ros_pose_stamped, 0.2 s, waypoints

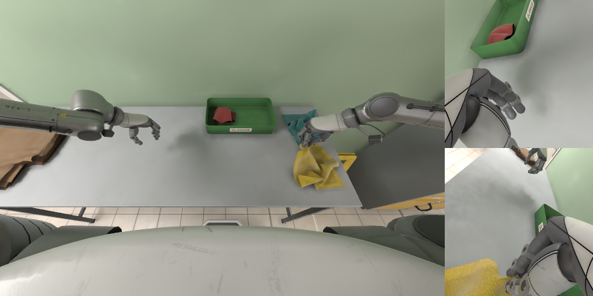R 461 -335 934, 1 5 -100, 24 97 5, 1, tips 16 38 135, 23 55 136, 6 56 135, -11 52 132. L 502 322 904, -9 10 -99, -63 76 14, 50, tips 13 -18 134, 25 -84 135, 7 -84 135, -12 -84 132. Base. Head 0 57. Camera 124 0 1425, 54 0 -84, 0 -100 0
right_pose: {position: {x: 0.4607, y: -0.3351, z: 0.9341}, orientation: {x: 0.121, y: 0.992, z: 0.024, w: 0.003}}
right_gripper: {position: 0.0014}
right_thumb: {thumb_x: 0.0164, thumb_y: 0.0378, thumb_z: 0.1348}
right_index: {index_x: 0.0234, index_y: 0.0546, index_z: 0.1358}
right_middle: {middle_x: 0.0058, middle_y: 0.0562, middle_z: 0.1352}
right_ring: {ring_x: -0.0111, ring_y: 0.0515, ring_z: 0.1317}
left_pose: {position: {x: 0.5016, y: 0.3217, z: 0.9036}, orientation: {x: 0.338, y: -0.939, z: -0.064, w: 0.025}}
left_gripper: {position: 0.0498}
left_thumb: {thumb_x: 0.0133, thumb_y: -0.0179, thumb_z: 0.1336}
left_index: {index_x: 0.0245, index_y: -0.0838, index_z: 0.1352}
left_middle: {middle_x: 0.0065, middle_y: -0.0840, middle_z: 0.1353}
left_ring: {ring_x: -0.0116, ring_y: -0.0845, ring_z: 0.1316}
base: {forward: 0.0000, left: 0.0000, turn_left: 0.000}
head: {pan: 0.001, tilt: 0.999}

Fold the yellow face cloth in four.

right_pose: {position: {x: 0.4609, y: -0.3130, z: 0.9753}, orientation: {x: 0.147, y: 0.989, z: 0.033, w: 0.006}}
right_gripper: {position: 0.0000}
right_thumb: {thumb_x: 0.0192, thumb_y: 0.0611, thumb_z: 0.1268}
right_index: {index_x: 0.0214, index_y: 0.0417, index_z: 0.1309}
right_middle: {middle_x: 0.0056, middle_y: 0.0498, middle_z: 0.1320}
left_pose: {position: {x: 0.5018, y: 0.3217, z: 0.9035}, orientation: {x: 0.338, y: -0.939, z: -0.062, w: 0.023}}
left_gripper: {position: 0.0486}
left_thumb: {thumb_x: 0.0128, thumb_y: -0.0180, thumb_z: 0.1335}
left_index: {index_x: 0.0245, index_y: -0.0831, index_z: 0.1353}
left_middle: {middle_x: 0.0066, middle_y: -0.0842, middle_z: 0.1349}
base: {forward: -0.0001, left: -0.0002, turn_left: 0.000}
head: {pan: 0.002, tilt: 0.998}
